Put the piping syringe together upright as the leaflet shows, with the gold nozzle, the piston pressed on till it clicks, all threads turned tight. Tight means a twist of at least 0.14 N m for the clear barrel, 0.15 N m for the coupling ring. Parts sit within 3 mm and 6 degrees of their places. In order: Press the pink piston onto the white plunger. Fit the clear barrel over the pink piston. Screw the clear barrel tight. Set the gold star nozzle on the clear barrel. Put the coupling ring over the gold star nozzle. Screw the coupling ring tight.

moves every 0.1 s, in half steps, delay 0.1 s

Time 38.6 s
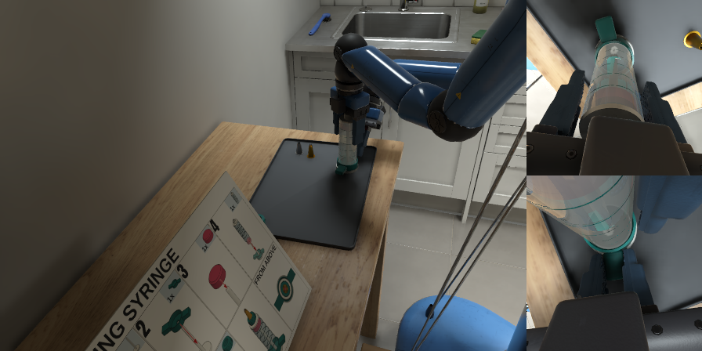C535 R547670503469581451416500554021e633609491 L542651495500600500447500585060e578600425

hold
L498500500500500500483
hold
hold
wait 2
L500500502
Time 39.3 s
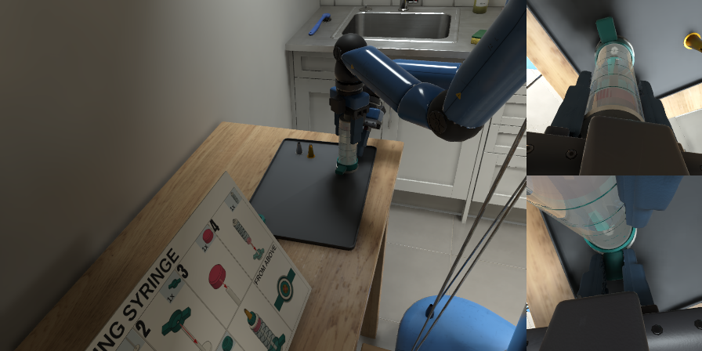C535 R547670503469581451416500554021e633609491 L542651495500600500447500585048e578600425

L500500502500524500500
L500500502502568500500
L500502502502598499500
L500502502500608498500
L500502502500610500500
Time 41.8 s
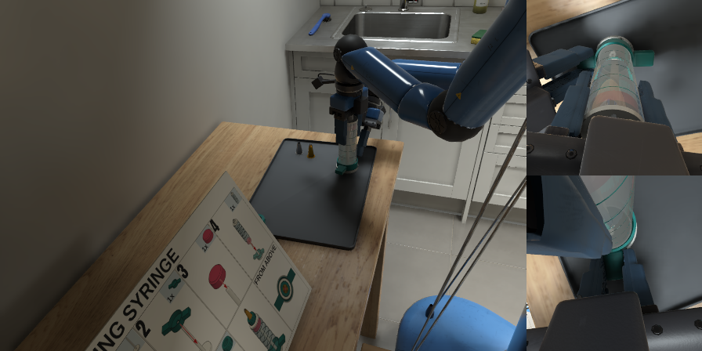C535 R547670503468581451416500554021e633609491 L542652495500600500426500433048e578600425

hold
L500502502500500500512
hold
hold
hold
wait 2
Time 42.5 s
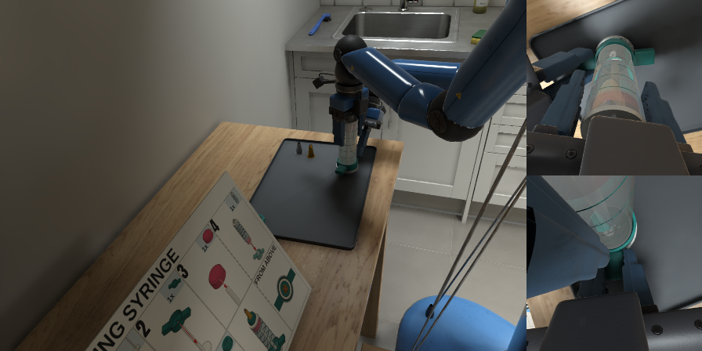C535 R547670503468581451416500554021e633609491 L542652496500600500424500435060e578600425

L500498500500492500500
L500498498500454500500
L500498500500412500500
L498500500500394500500
L498500500500392500500
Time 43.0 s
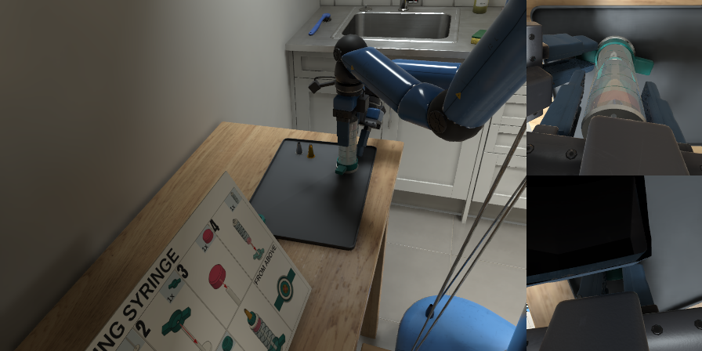C535 R547670503469581451416500554021e633609491 L542652496500600500460500408060e578600425

L500500500500392500500
L500500500500392500500
L500500500500392500500
L500500500500392500500
L500500500500392500500
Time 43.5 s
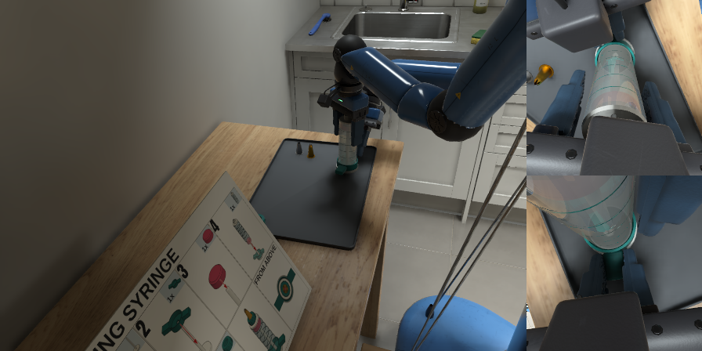C535 R547670503469581451416500554021e633609491 L542652496500600500558500419060e578600425

L500500500500390500500
L500500500500390500500
L500500500500392500500
L500498500500392500500
L500498500500392500500
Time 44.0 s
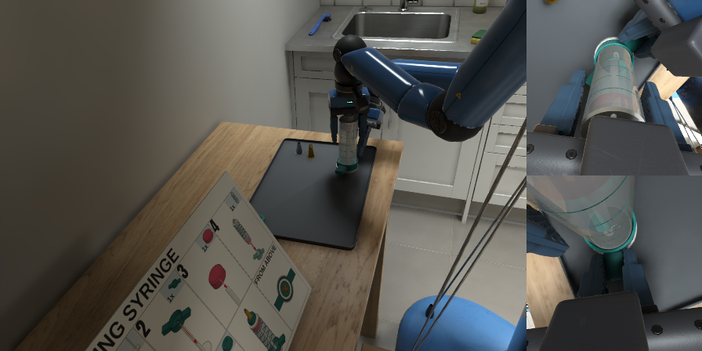C535 R547670503469581451416500554021e633609491 L542652496500600500600500509060e578600425

L500500500500392500500
L500500500500392500500
L500500500500392500500
L500500500500392500500
L500500500500392500500
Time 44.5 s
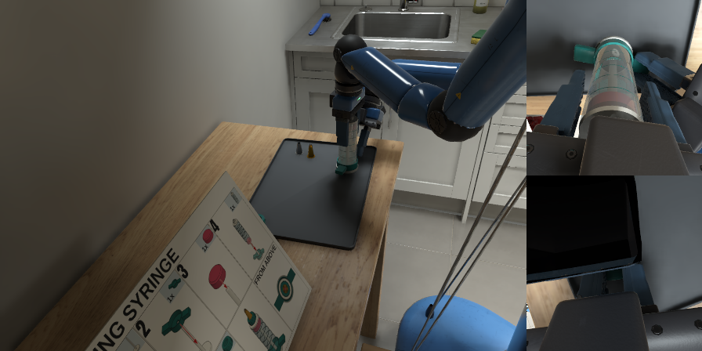C535 R547670503469581451416500554021e633609491 L542652496500600500543500590060e578600425

L500500500500400500500
L500500500500436500500
hold
hold
hold
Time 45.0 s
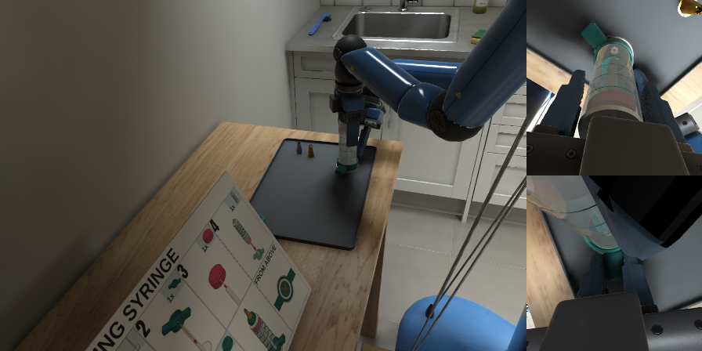C535 R547670503469581451416500554021e633609491 L542652496500600500486500599060e578600425

L498500500500500500484
hold
hold
hold
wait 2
L500500500500526500500
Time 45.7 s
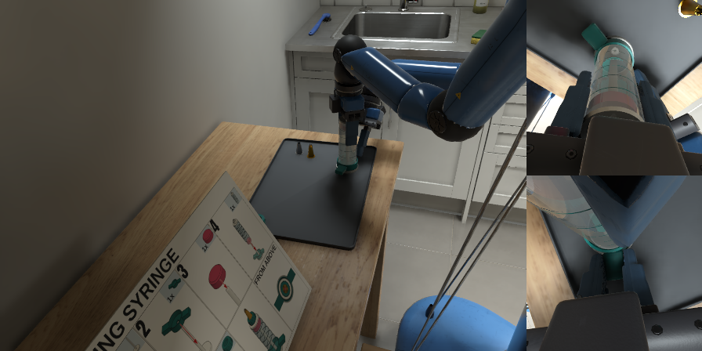C535 R547670503469581451416500554021e633609491 L542652495500600500486500599048e578600425

L500500500500570500500
L500500500500598500500
L500500500500608500500
L500500500500610500500
L500500500500608500500
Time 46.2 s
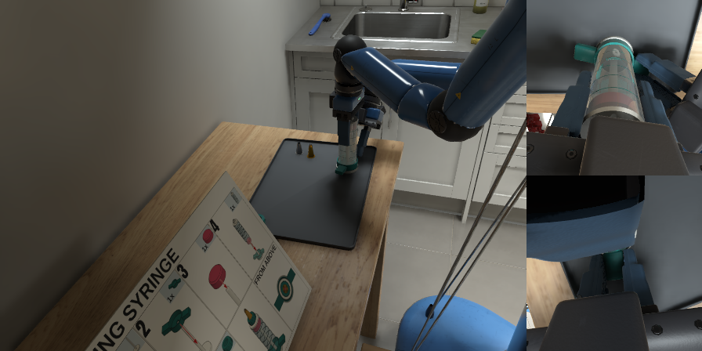C535 R547670503468581451416500554021e633609491 L542652495500600500558500581048e578600425

L500500500500608500500
L500500500500610500500
L500500500500610500500
L500500500502610500500
L500500502502610500500
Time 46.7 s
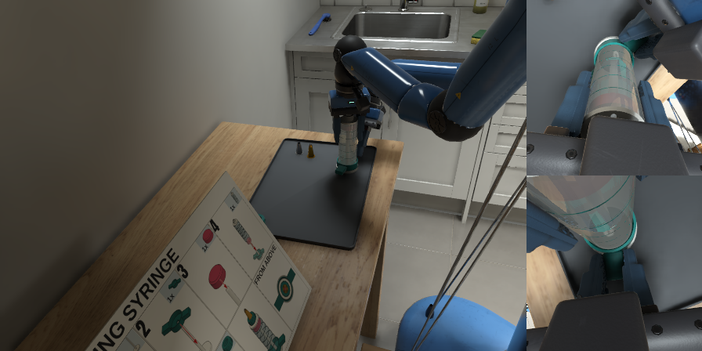C535 R547670503468581451416500554021e633609491 L542652495500600499600500491048e578600425

L500500502500608500500
L500500502500608500500
L498500501502610499500
L498500500502610499500
L500500500502610500500
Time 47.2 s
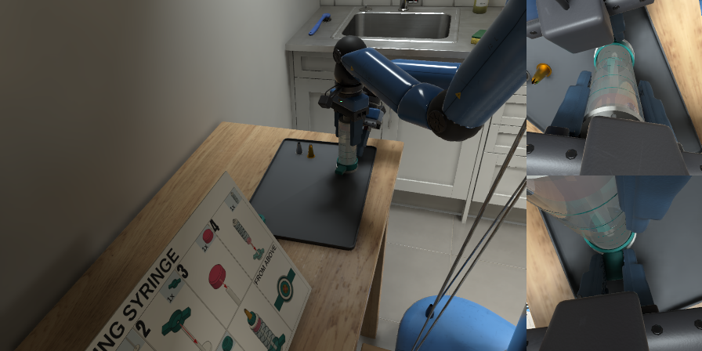C535 R547670503469582451416500554021e633609491 L542653495500600499543499410048e578600425

L500500502502600500500
L500498502502582500500
L500498502502564500500
L500498502502552500500
L500500500500542498500
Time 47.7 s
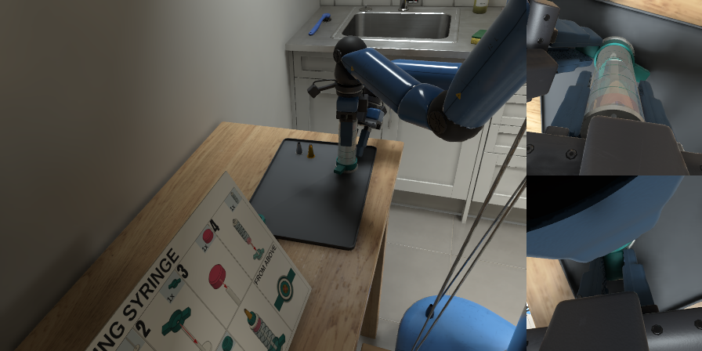C535 R547670503467581452418500557021e634609491 L542653496500600500470500405048e578600425

L500500498500528500500
hold
L500500500500504500500
hold
L500498500500504500512
hold
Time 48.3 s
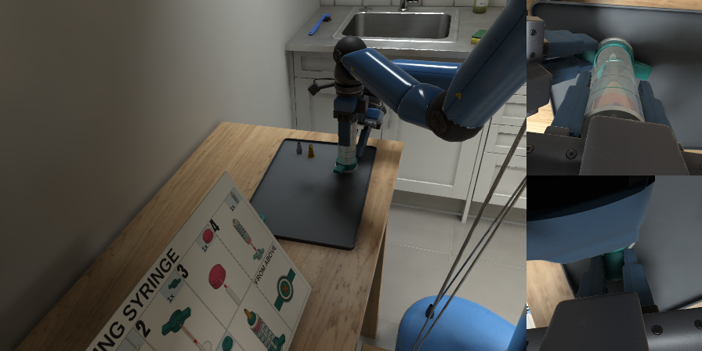C535 R547670503468581451417500556021e633609491 L542653495500600500456500410048e578600425

hold
hold
hold
hold
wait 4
L502484500
